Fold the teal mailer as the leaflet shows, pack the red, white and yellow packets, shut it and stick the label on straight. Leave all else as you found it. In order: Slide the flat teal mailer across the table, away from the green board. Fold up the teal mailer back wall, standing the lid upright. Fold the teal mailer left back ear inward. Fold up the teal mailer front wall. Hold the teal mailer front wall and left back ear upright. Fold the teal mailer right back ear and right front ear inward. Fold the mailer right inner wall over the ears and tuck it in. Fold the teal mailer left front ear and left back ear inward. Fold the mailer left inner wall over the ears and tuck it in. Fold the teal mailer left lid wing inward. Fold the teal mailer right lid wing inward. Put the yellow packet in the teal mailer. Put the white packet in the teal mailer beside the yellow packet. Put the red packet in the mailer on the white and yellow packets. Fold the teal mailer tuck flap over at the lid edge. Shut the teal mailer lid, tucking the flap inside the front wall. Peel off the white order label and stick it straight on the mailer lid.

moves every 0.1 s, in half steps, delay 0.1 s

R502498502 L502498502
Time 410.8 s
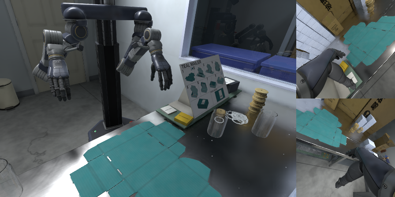C528 R414582411500600500542500409096t515488623i521606624m504606625r487607622l472604602e357583470 L515578436500600500458500591096t515512623i521394624m504394625r487393622l472396602e468580499

B501497502
B503490506
B507480511
L496500499 B511469516
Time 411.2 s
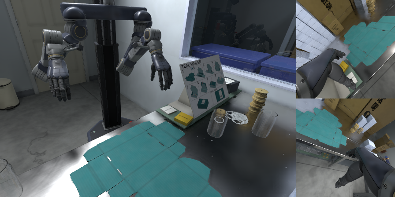C528 R414581410500600500543500410096t515488623i521606624m504606625r487607622l472604602e357583468 L515577435500600500457500590096t515512623i521394624m504394625r487393622l472396602e467579498

B514460521
B516454525
B518448528
B520444530
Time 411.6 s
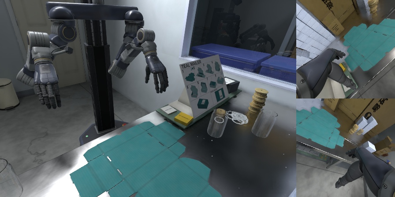C528 R409582394500600500549500413096t515488623i521606624m504606625r487607622l472604602e349583451 L508578427500600500451500587096t515512623i521394624m504394625r487393622l472396602e457579487

B521441532
B522441533
B521441532
B520444531
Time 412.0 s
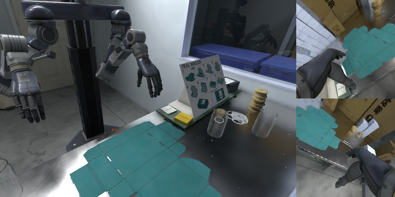C528 R405582371500600500558500418096t515488623i521606624m504606625r487607622l472604602e340583423 L500577414500600500442500581096t515512623i521394624m504394625r487393622l472396602e444579470

B519448529
B517454525
B513461521
B510469517
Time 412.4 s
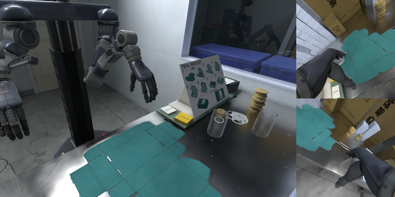C528 R403582352500600501565500424096t515488623i521606624m504606625r487607622l472604602e334582397 L494578403500600500435500576096t515512623i521394624m504394625r487393622l472396602e433580453

L501498506 B507478512
B504488507
hold
hold
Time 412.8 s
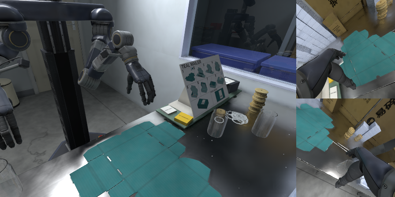C528 R403582345500600501567500426096t515488623i521606624m504606625r487607622l472604602e332582385 L492578399500600500433500574096t515512623i521394624m504394625r487393622l472396602e429580445

hold
hold
hold
hold
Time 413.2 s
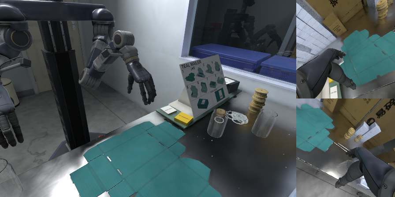C528 R403582346500600500567500426096t515488623i521606624m504606625r487607622l472604602e332583385 L493578399500600500433500574096t515512623i521394624m504394625r487393622l472396602e429580446

hold
hold
hold
Rt500497499i500504498m500501499
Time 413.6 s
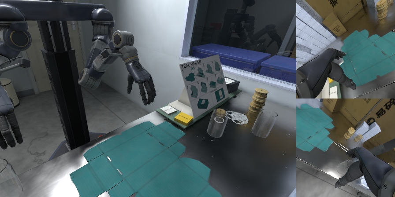C528 R403582346500600500567500426096t515488623i521606624m504606625r487607622l472604602e332583385 L493578399500600500433500574096t515512623i521394624m504394625r487393622l472396602e429579445

Rt499490495i500512494m500508496r500504498l500502499
Rt499483490i500519488m500516490r500508495l499507495
Rt502481486i500520486m500517488r500517488l499513490
Rt500486488i500514487m500515488r500519486l499514488
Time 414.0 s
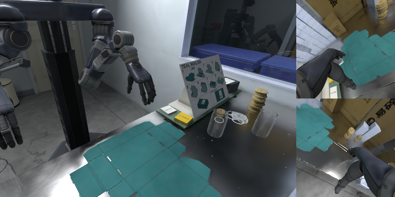C528 R403582346500600500567500426096t514474616i521619617m504618618r487613618l472608600e332583385 L493578399500600500433500574096t515512623i521394624m504394625r487393622l472396602e429579445

Rt500492493m500510492l498514486
Rt499497497m500505496r500508494
Rt500499499
Rr500501499l500502497
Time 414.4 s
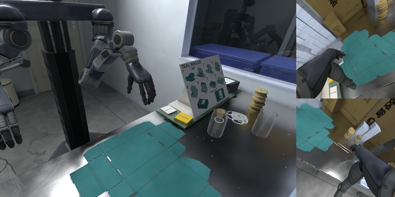C528 R403582346500600500567500426096t515464607i521630607m504630608r487630605l470623585e332583385 L493578399500600500433500574096t515512623i521394624m504394625r487393622l472396602e429579445

Li499500500m500505500r500501500
Li497500500m500529496r500518501l500505503
Li496500500m501553477r501548490l503533506
Rl499502497 Li496500500m502551460r502562461l507560489
Li497500500m502529456r502542450l507556459
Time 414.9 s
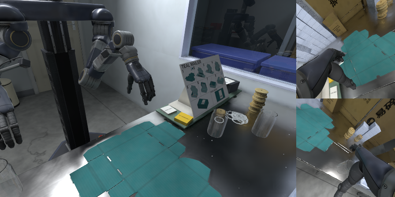C528 R403582346500600500567500426096t515464606i521630607m504630608r487631605l470623586e332583385 L493578399500600500433500574086t515512623i518395624m504427619r488417621l473407608e429579445

Lm501510473r501516460l502527455
Lm500501490r501502482l501505474
Lm500501497l500499493
Lr500500498l501500498
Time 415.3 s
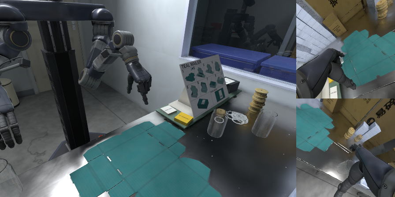C528 R403582346500600500567500426096t515464606i521630607m504630608r487631605l470623586e332583385 L493578399500600500433500574071t515512623i515396624m506456576r490460569l478462564e429579445

L500498502r500500498l501500498
L504492499496502497500l501500498
L509482498493504494500l500500498e513500498
L511472494491504494500r500499500e523500499
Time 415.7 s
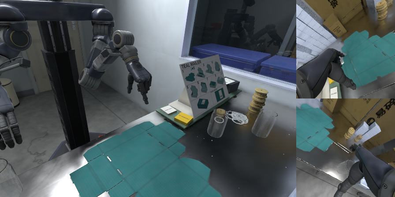C528 R403582346500600500567500426096t515464606i521630607m504630608r487631605l470623586e332583385 L493576398501600499434502575071t515512623i515396624m506457574r490460566l479462561e429579445

L516464493489506492500e529500498
L518454491486510487500l500499499e533500497
L518446490483512484500e537502497
R500498502 L518438490481514482500e545500499
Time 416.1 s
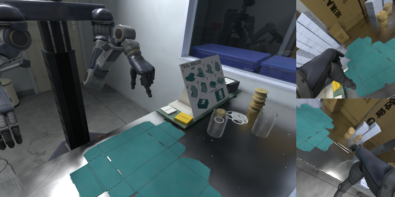C528 R403582346500600500567500426096t515464606i521630607m504630608r487631605l470623586e332583385 L497568396509599490439514578071t515512623i515396624m506457574r490460566l479461560e435580445

L516432491482516480500e551500502
L514428493480520478500e556500505
L509426494481522474500e561502511
L503428496484524470500e566502516
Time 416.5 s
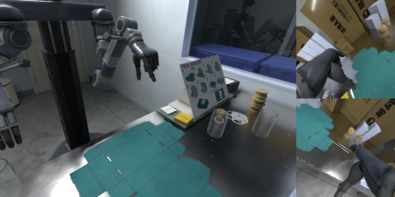C528 R403582346500600500567500426096t515464606i521630607m504630608r487631605l470623586e332583385 L501552393523594474454534582071t515512623i515396624m506457574r490460566l478461560e446580445

L494430499486528469500e569500520
L485438501488530467500e572500527
L477448503493532466500e572500535
L469458504495534466500e573498542
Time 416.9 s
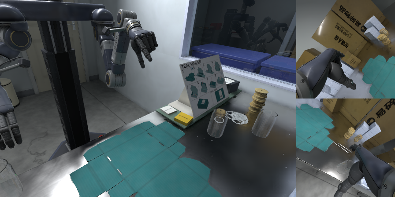C528 R403582346500600500567500426096t515464606i521630607m504630608r487631605l470623586e332583385 L499537391539583459484550585071t515512623i515396624m506457574r490460566l478461560e461580450

L464468507499534467500e572498546
L461482510501532467500e573496554
L461490512500530471500e571494562
L462498515501528476500e568488565
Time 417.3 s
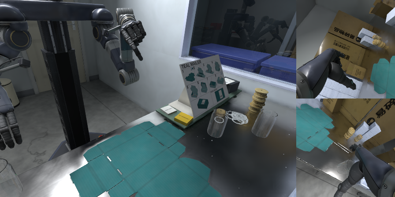C528 R403582346500600500567500426096t515464606i521630607m504630608r487631605l470623586e332583385 L492531392547571448518549585071t515512623i515396624m506457574r490460566l478461560e477579460

L466506517502526478500e565484571
L469514520503522484500e562482576
L471524523504520489500e555480581
L472536525507518493500e547478587
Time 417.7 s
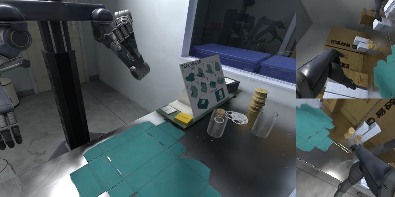C528 R403582346500600500567500426096t515464606i521630607m504630608r487631605l470623586e332583385 L484533395548566442541543581071t515512623i515396624m506457574r490460566l478461560e492575476

L474548529510516500500e541476590
L472558535513516505500e532476592
L475566540516514510500e524476593
L477570544518510514500e516474591
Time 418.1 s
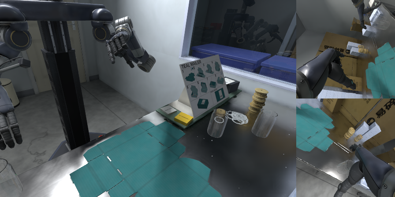C528 R403582346500600500567500426096t515464606i521630607m504630608r487631605l470623586e332583385 L478545401540571442551536579071t515512623i515396624m506457574r490460566l478461560e501570496

L478572549519508518500e508474589
L477570550518506520500e499476586
L477566552519502524500e494476580
L477562552519500526500e491476574
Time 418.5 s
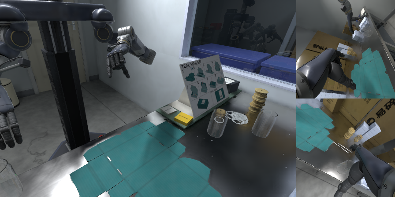C528 R403582346500600500567500426096t515464606i521630607m504630608r487631605l470623586e332583385 L472562412526583451550532581071t515512623i515396624m506457574r490460566l478461560e502565516

L477554550517498526500e488478569
L478546549515496526500e483480562
L479540545513496525500e482482556
L479534541511494525500e480484547
